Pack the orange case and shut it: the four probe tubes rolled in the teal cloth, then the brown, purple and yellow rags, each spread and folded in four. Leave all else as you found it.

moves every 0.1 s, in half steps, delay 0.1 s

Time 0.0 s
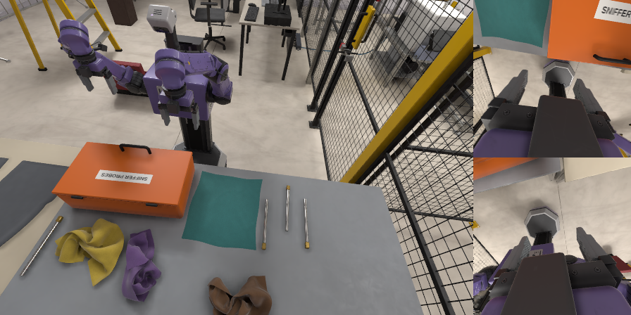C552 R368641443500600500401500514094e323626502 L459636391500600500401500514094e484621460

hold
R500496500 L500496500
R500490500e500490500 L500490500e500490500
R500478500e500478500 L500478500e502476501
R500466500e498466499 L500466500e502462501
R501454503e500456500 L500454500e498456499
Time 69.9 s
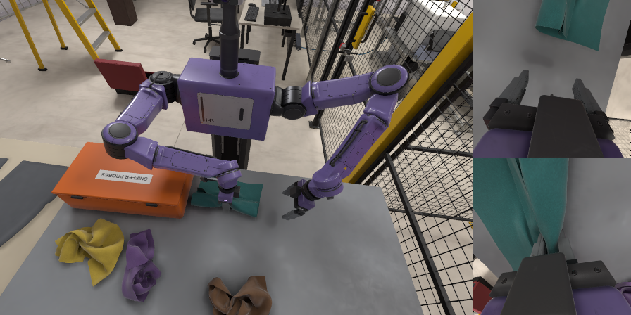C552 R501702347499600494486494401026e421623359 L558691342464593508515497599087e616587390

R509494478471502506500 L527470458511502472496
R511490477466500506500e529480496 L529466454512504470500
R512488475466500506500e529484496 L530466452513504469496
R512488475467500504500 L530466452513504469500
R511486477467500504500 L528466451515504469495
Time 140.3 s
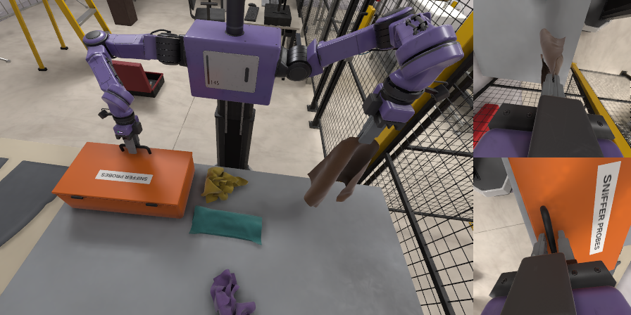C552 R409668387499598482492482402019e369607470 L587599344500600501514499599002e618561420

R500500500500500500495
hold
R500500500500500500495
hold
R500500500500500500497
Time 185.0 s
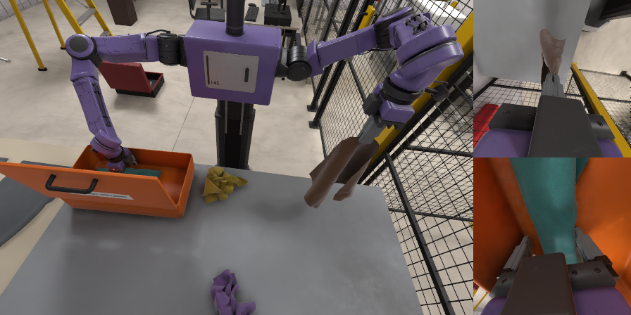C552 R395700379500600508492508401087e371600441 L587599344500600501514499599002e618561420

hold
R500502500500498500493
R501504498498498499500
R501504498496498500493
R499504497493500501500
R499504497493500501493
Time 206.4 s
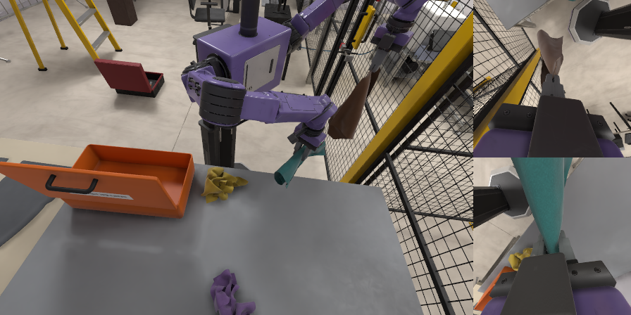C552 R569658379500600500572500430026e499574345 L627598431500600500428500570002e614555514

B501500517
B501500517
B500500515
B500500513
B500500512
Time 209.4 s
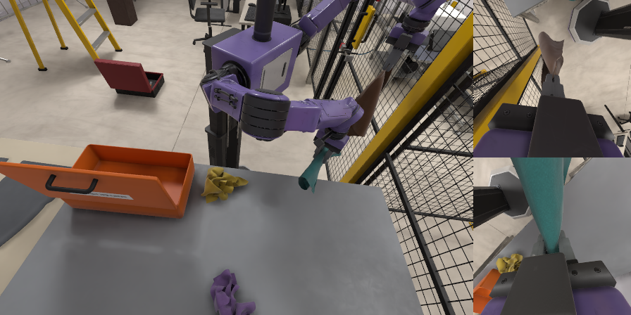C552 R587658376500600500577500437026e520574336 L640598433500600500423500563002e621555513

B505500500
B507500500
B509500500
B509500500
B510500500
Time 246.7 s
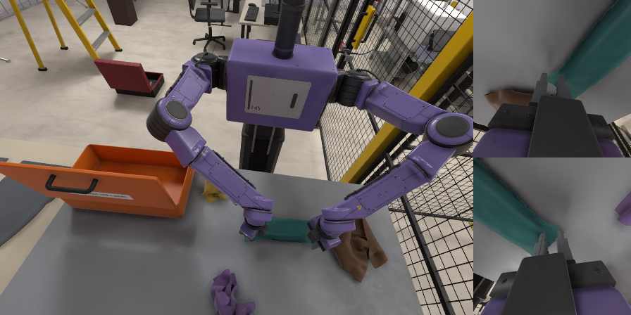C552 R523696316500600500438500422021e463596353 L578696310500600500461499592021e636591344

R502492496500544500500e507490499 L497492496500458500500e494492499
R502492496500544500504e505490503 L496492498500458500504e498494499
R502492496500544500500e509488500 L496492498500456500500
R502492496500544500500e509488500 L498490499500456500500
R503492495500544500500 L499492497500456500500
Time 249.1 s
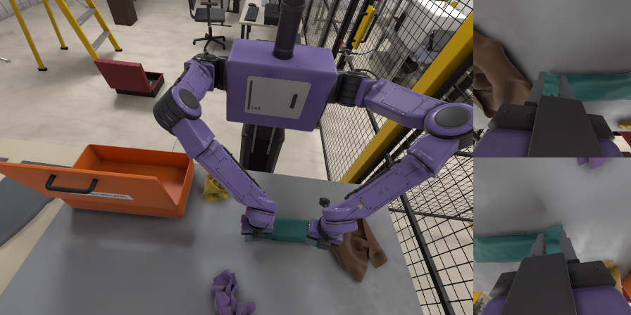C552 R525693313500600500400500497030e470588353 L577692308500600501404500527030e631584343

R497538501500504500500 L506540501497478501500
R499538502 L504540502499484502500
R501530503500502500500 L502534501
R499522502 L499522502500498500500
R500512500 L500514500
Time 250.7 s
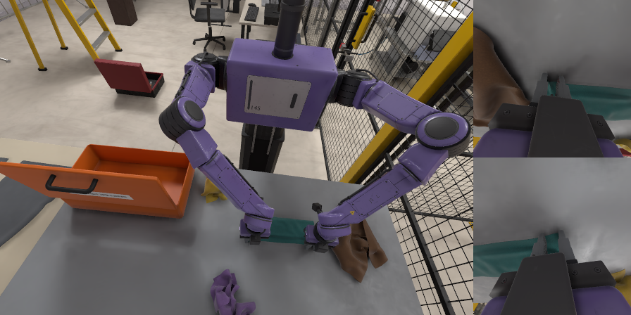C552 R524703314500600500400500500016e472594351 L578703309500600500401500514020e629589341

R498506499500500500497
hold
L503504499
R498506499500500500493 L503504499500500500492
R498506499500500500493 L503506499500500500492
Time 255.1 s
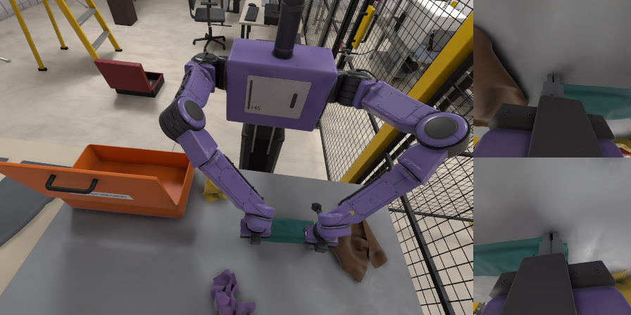C552 R525703314501600500400501500005e472594351 L577703309499600500401499514001e628589341

R496508500 L505506498
hold
hold
R494506499 L504508500
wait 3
L505506498
hold
hold
R496508500 L504508500
hold
hold
R496508498 L503508499
L498508499
R498508499 L496508500
L496508500
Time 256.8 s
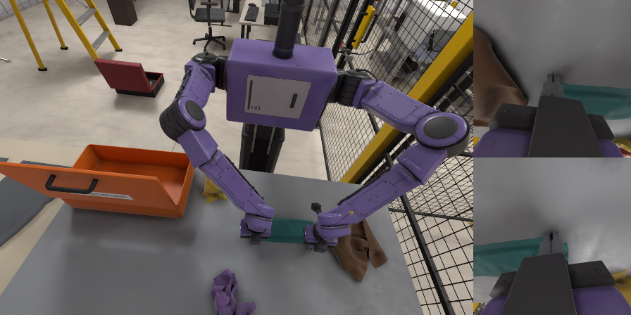C552 R525703314500600500400500500005e472594351 L577703309500600500401500514001e628589340

R499508497 L496508500
R501508498 L494508499
hold
R501508498500500500495
L498508499
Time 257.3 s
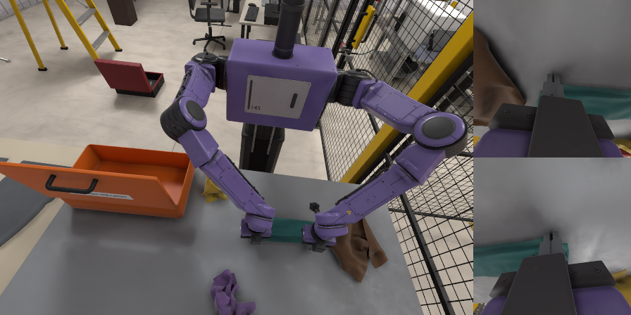C552 R525703314500600500400500500001e473594351 L576703309500600500401500514001e627589340

hold
R498508499
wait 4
R498504499 L500504500
R500498500 L500498500
R499486502 L499486502
R502472505 L500472504
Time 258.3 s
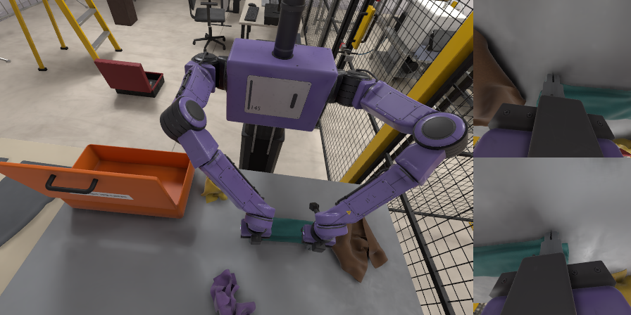C552 R525703314500600500400500500001e473594351 L576703309500600500401500514001e627589340

R503458512 L499458511
R504450520 L501450516e521470517
R503448526 L501448525
R503448530e486460511 L503450530
R506452534 L505452536
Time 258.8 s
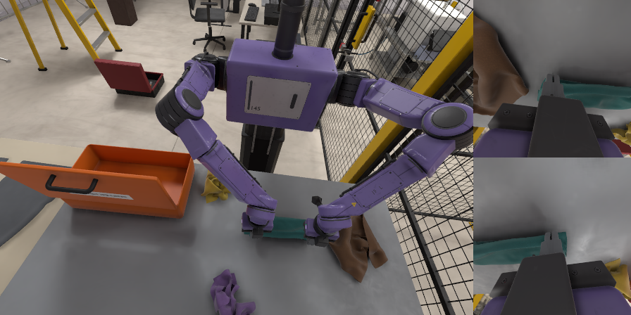C552 R525694317500600500400500501001e471586353 L576694311500600500401500514001e630583343

R506454538 L506454538
R506460543 L506460543
R506464547 L506466547e524474525
R508472553 L508472553e524478525
R507478554 L509478555e524482523
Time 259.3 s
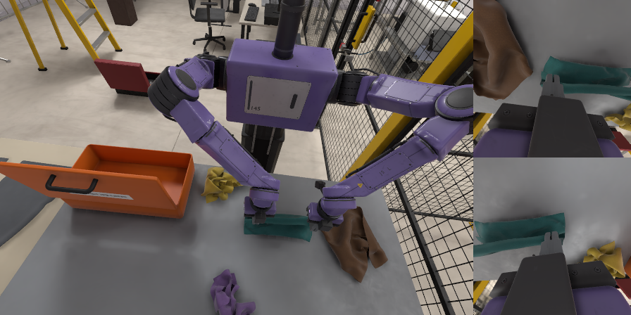C552 R527683327500600500400500500001e469575357 L577683322500600500401500514001e636574350

R508486557 L508486557
R507494559e503480508 L507496559
R507506559 L507506559
R508514557 L508514557
R508520557 L509520555e507502503
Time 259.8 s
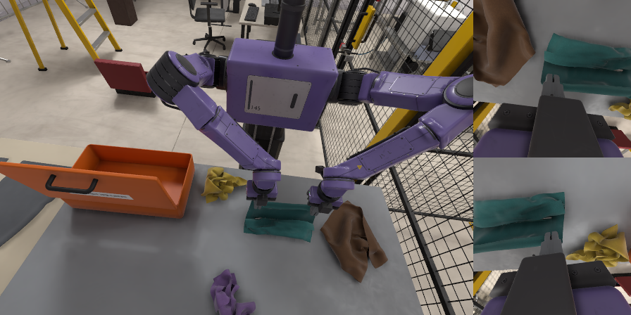C552 R529681338500600500400500500001e469570359 L579681333500600500401500514001e639571353

R507522554 L507522554e504506500
R506520547 L506522547
R506516538 L505516540
R502512528 L502512528
R502508519 L502508519
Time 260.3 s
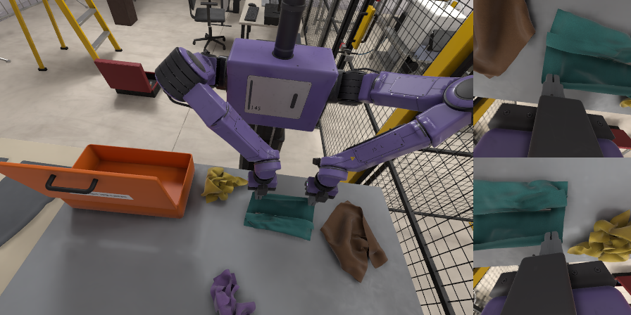C552 R530686350500600500400500500001e475568359 L580686345500600500401500514001e640572353

hold
hold
hold
R499500502
hold
R499502502 L499500502
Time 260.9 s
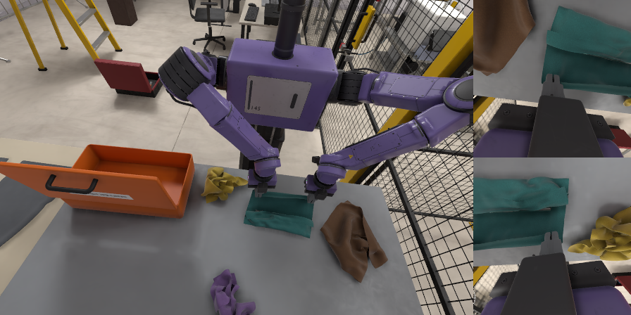C552 R530686352500600500400500500001e476568359 L581687347500600500401500514001e640572353

R500504504 L500504504
R502510510 L501510507
R502514514e507510495 L501514512
R504520520 L503522517
R504526524 L503526521
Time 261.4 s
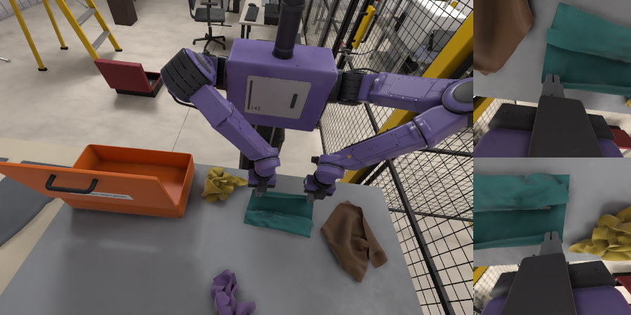C552 R531688354500600500400500500001e477569359 L581688348500600500401500514001e639573352

R502530528 L502532523
R504534529 L502532523e498528486
R503534526 L503534521
R503536521 L502534519
R503532517 L502532514
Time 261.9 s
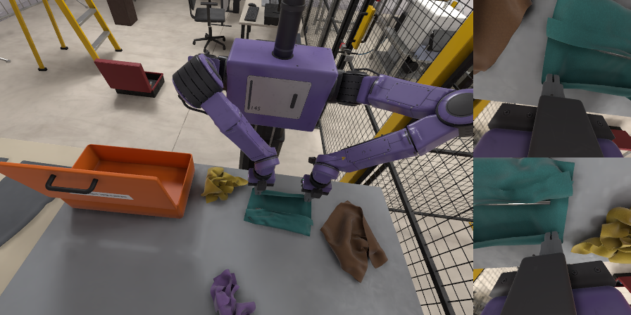C552 R532696360500600500400500500001e485572357 L581697354500600500401500514001e637579348

R502528510 L501528512
R501522507 L501520507
R500514504 L500514504
R501508503
hold
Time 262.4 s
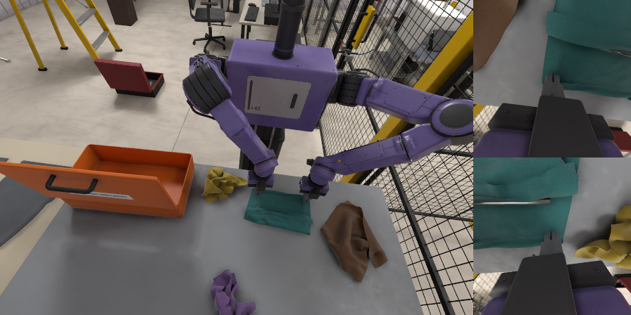C552 R532701361500600500400500500001e488574357 L582701355500600500401500514001e636583346

hold
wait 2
R500500500500500500510 L500500500500500500510
hold
R500500500500500500497
R499500502500500500494
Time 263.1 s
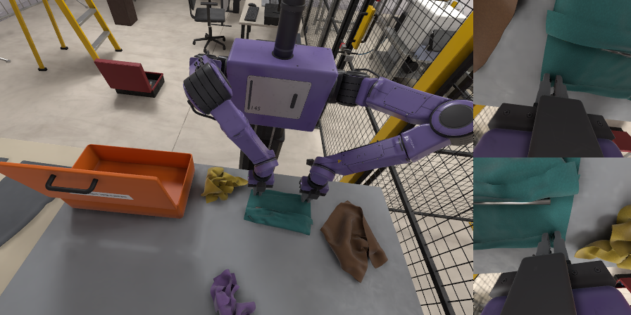C552 R532701361500600500400500500011e488575357 L582701355500600500401500514011e636583346

R499498502500500500503
hold
hold
hold
hold
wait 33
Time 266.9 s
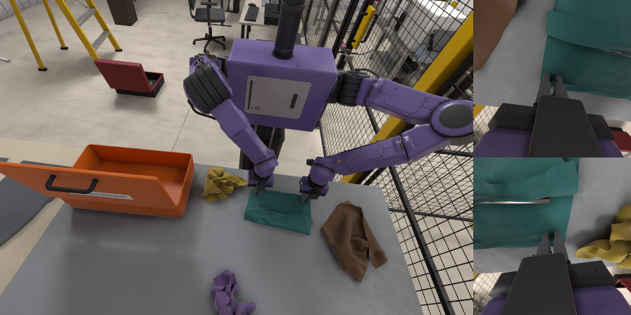C552 R532701362500600500400500500011e488574357 L582701355500600500401500514011e636583346

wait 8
R500500500500500500512 L500498500500500500512
R500496500 L500496500
R500494500 L500492500
R500490500e485496499 L500490500
R498484499500500500503e484494501 L500484500
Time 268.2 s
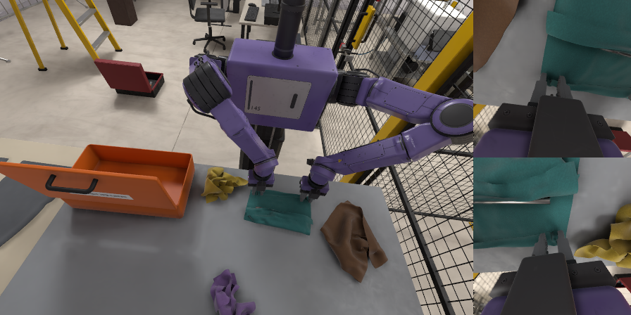C552 R532700362500600500400500500023e488574357 L582700355500600500401500514023e636582346

R498474499 L500474500
R500462496 L496462498500500500505
R502452487 L495452488
R503452475500504500504 L490452475500500500503
R503466457500506500500 L483466458e496476509
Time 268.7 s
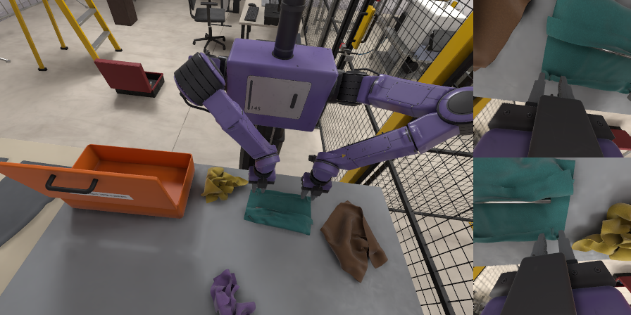C552 R532693360500600500400500501030e484570358 L581693354500600500401500514030e638577349

R504480442500510500500 L476480444e487492496
R506492434502510501500 L473492436e481500489
R507494430500510500503 L472494433e478502485
R506496432500510500500 L473496436e478506485
R506494436500510500500 L475494441500500500503
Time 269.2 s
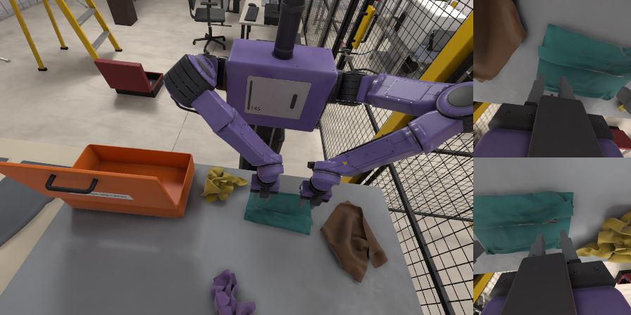C552 R533689347500600501400500508033e478571358 L576689341500600500401500514030e635574349

R506496447500508500500 L478496449
R503496457500506500500 L483496458
R501498470498504499500e495512496 L489498472
R502498483e495508497 L493498483
hold
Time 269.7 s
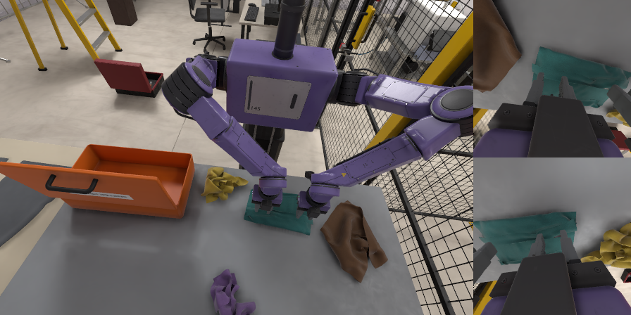C552 R534688336500600501401500513033e477575356 L571688331500600501401500514033e630575346

L499498497
R500500500
hold
hold
R500502500 L500504500
R499506502 L499506502
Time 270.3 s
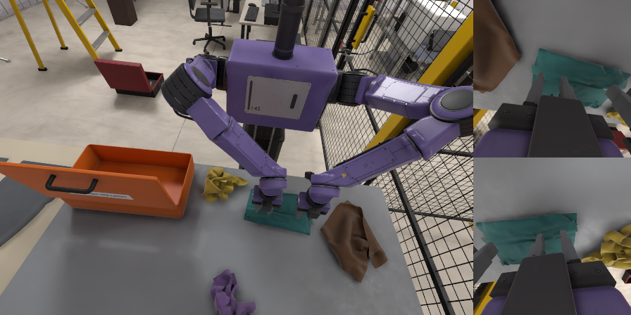C552 R534688336500600500401500513033e477575356 L571688331500600500401500514033e630575346

R498512504 L501512503
R499518506500502500497 L502518505499500502496
R500524509 L501528507
R502530510 L503534508e495520488
R500530509499500502500 L501532507e495520488
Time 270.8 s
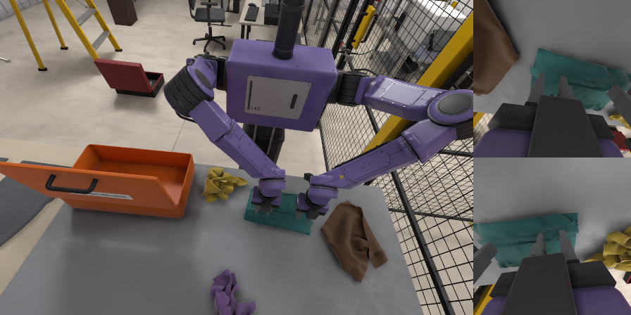C552 R534692337500600500401500514030e478576356 L571692332499600500401499514029e629577345

R501526507 L501526507e495518491
R500516504 L500518504
R500510504500500500497 L501512503
R499506502500500500497
hold
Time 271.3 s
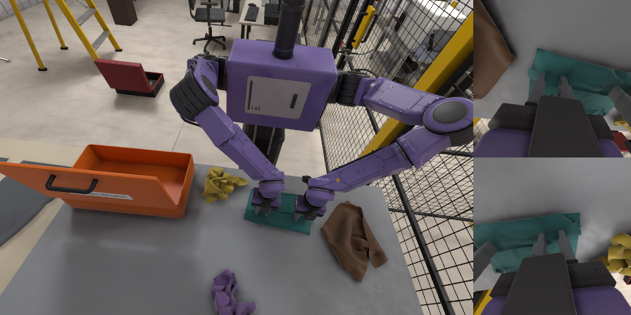C552 R534696338499600500401499514027e481579355 L572697333499600500401499514029e628580343

R500500500
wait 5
R500502500 L500502500
R500504500
L500504500
R500504500 L500504500
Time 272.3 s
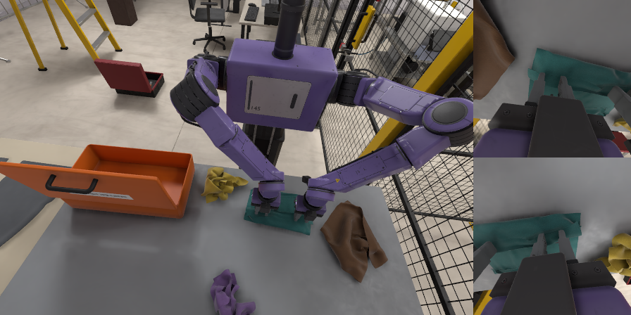C552 R534697338499600500401499514027e481579354 L572697333499600500401499514029e628581343

R500504500 L500504500
R499504502 L500504500
R499504502 L500504500
R500504500500500500494 L499504502500500500492
R503504499 L496502503
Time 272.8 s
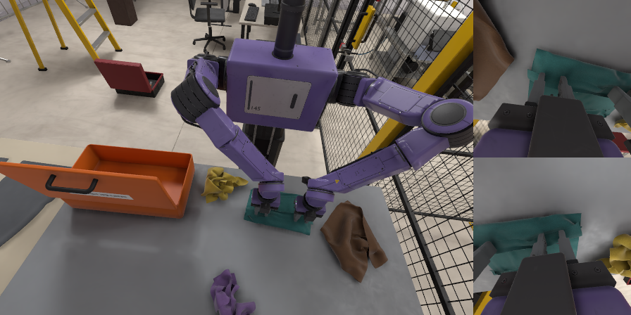C552 R534698338499600500401499514027e481580354 L572698332499600500401499514029e628581342

R505504498500500500490 L495500502500500500490
R507504499 L493502501
R507504499500500500496 L493502501500500500493
R507504499 L493504501
R507504499500500500495 L493504501500500500495
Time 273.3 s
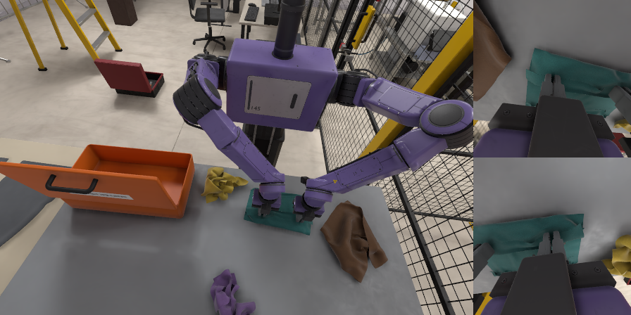C552 R535699338499600500401499514007e483581354 L571699333499600500401499514006e626581342

R506504501 L493504501
R506504501 L496508505
R504504500
L498504499
R500504500
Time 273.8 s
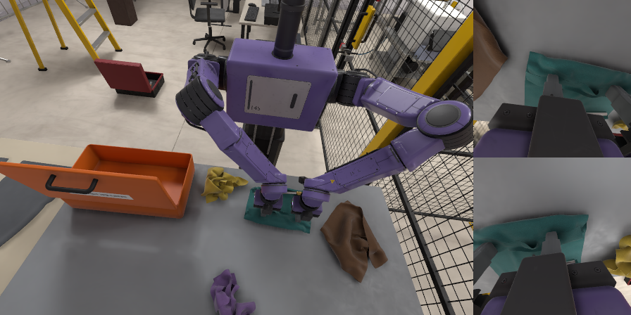C552 R537699338499600500401499514000e484582354 L569699333500600500401500514000e625582341

hold
hold
hold
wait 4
L500498500
R500502500 L500492500500500500510
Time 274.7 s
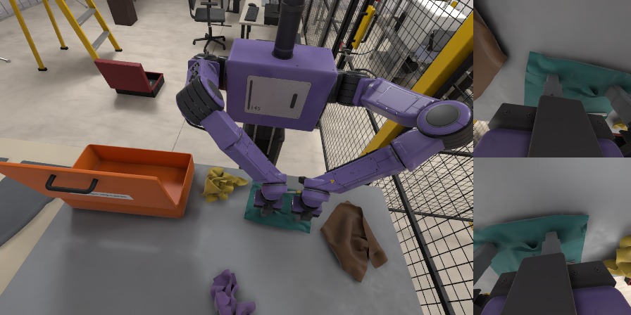C552 R537699338499600500401499514000e484581354 L569699333500600500401500514000e625582341

R500500500 L501482498500500500508
R500496500500500500507 L501472498500502500511
R498492499 L505464498500510500500
R500488500500500500504 L513462495500520500507
R500486500 L521470493500530500500e537492520
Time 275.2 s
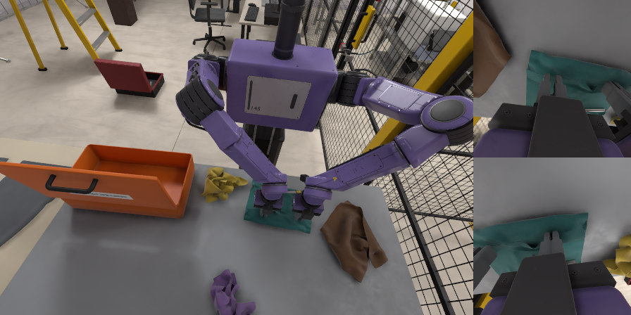C552 R537699338499600500401499514006e484581354 L570694333500600500402500517014e628577344

R502484501500500500503 L527482491500536500503e540502517
R503484499 L529490492500540500500e537506516
R504486497500500500504 L529492490500542500503e532504516
R505488498 L529492490501542498500e534506517
R507490499501500498505 L528490489501542498504
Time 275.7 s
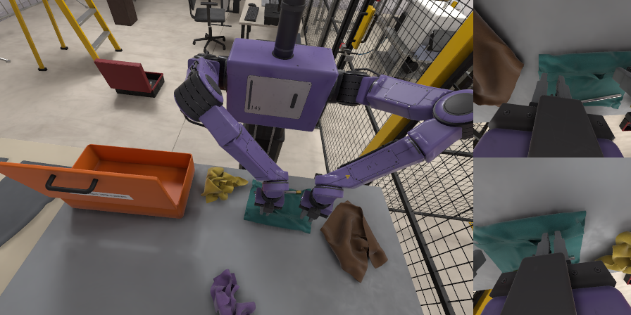C552 R537695338499600500401499514012e483579355 L576690331499600500411499545020e636578348

R510490498 L528490489500542500500
R512492499500500500505 L529490490500542500503
R514494498 L529492492500542500500
R514496498500500500504 L529492492498542499503
R514498498 L529492490498542499500e530510521
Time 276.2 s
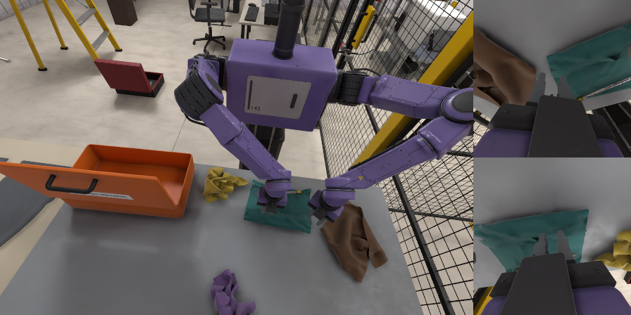C552 R539693337500600500401500514022e484578355 L582688328499600500428499570027e642579351

R513498500500500500504 L529490490500542500503e532512522
R514498498 L528490489501542498500e530512521
R514496498500500500505 L528490489501542498503
R514498498 L529492490500542500500
R514498498501500498504 L529490490500542500503
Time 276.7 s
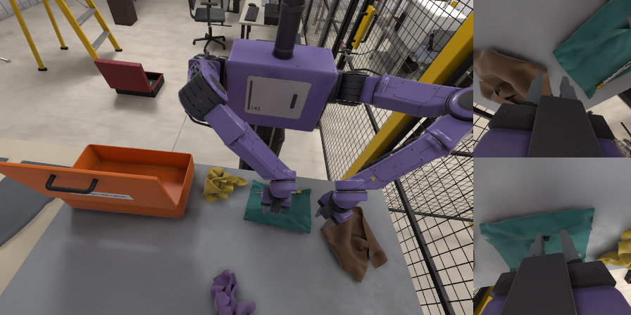C552 R543693337500600500401500514035e486579355 L588686326500600500455500589036e649581356

R514498498 L529490490500542500500
R514498498 L527492491498540499500
R512498499 L524494492498536499500
R509498500500500500503 L520494492501530498503
R507498499 L514494494501520498500
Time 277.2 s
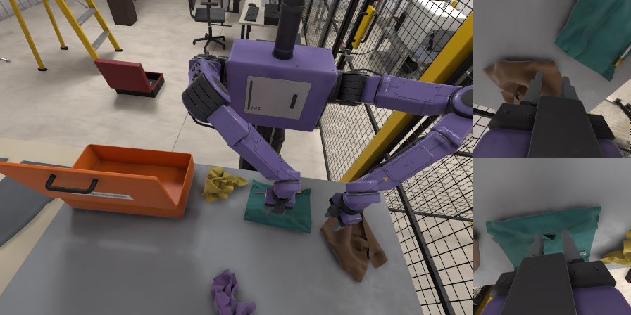C552 R546692337500600500401500514042e488580355 L595684324500600500488500599042e655583362

L508496497500512500500
L504498500500506500500
hold
R500500500
hold
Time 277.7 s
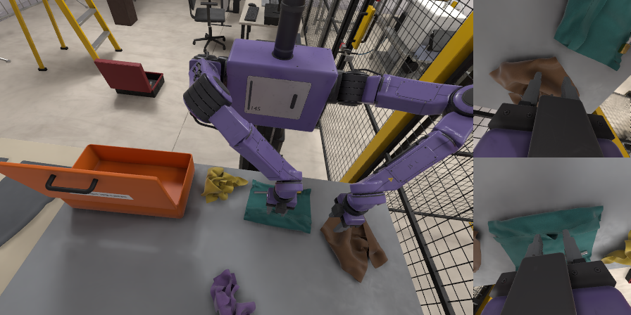C552 R547692336500600500401500514042e488580355 L597683323500600500496500600042e656584363

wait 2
R501502503
R501504507
R502508510
R502508510
R502508510500498500500
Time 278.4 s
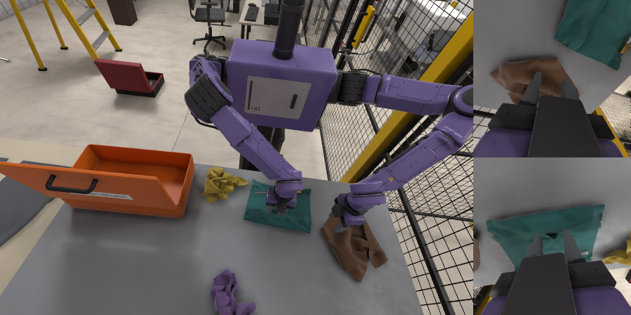C552 R547693338500600500401500514042e489580355 L597683323500600500496500600042e656584363

R502510510e501506498
R500510509e502508496
R501510507e504506497 Le504506502
R501510507e507504499
R501512507e509506500
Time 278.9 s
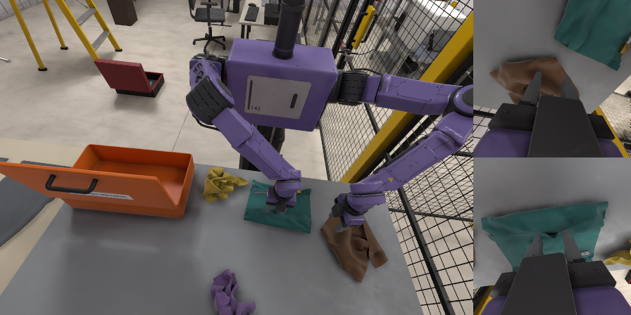C552 R548696339500600500401500513042e490581355 L597683323500600500496500600042e656584363

R502512505e507508499
R500514504e505510498
R501514503498500499500e505508498
R499512502
R500508500
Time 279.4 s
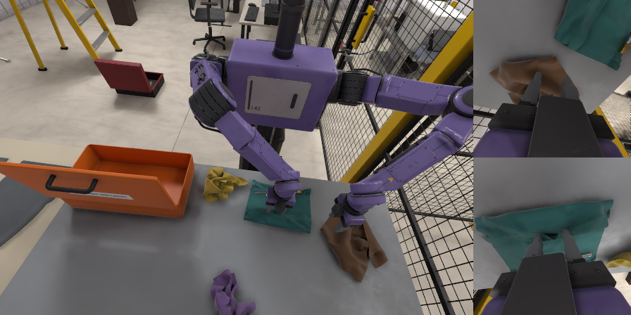C552 R548698340500600500401500513042e491583354 L597683323500600500496500600042e656584363

hold
hold
hold
R500500500500500500490
R500500500500500500490
R500500500500500500490
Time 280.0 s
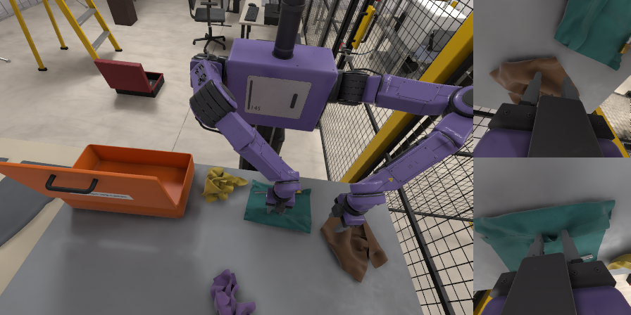C552 R548699340500600500401500513032e491583354 L597683323500600500496500600042e656584363

R500500500500500500490
hold
R499500502500500500497
hold
hold
